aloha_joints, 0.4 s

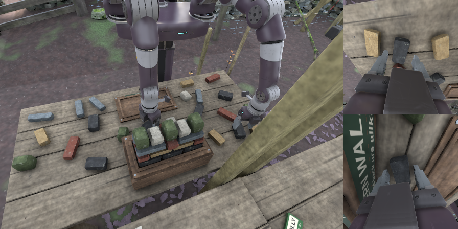R joints -10 69 13 94 3 4 65, 420 -123 830, 0 0 -100, -85 -52 0, 68. L joints 14 74 9 66 0 31 -23, 528 308 863, -1 0 -100, -15 -99 0, 68. Torso joints 853. Base. Camera 878 -183 1513, -58 20 -79, 23 97 8
[0.249, 1.297, 0.154, 1.160, -0.003, 0.536, -0.400, 0.72, -0.178, 1.200, 0.226, 1.647, 0.060, 0.067, 1.140, 0.72, 0.853, 0.000, 0.000, 0.000]

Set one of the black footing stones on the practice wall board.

[0.249, 1.297, 0.154, 1.160, -0.003, 0.536, -0.400, 0.72, -0.181, 1.219, 0.230, 1.630, 0.065, 0.057, 1.137, 0.72, 0.853, 0.000, 0.000, 0.000]
